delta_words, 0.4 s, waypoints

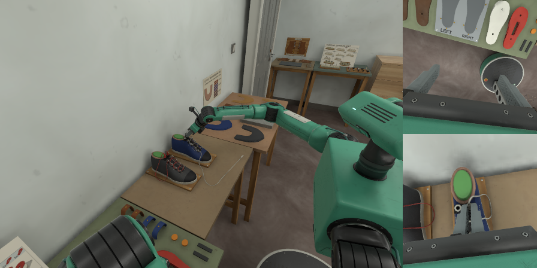R -90 673 1038, -56 79 27, 45 2 89, 5. L -103 450 118, 0 100 0, 40 0 91, 110. Base. Camera 817, -1 54 84, 100 2 0

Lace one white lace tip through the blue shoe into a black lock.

R right 0 tipaway 0 open 11 L right 0 tipaway 0 B500500500
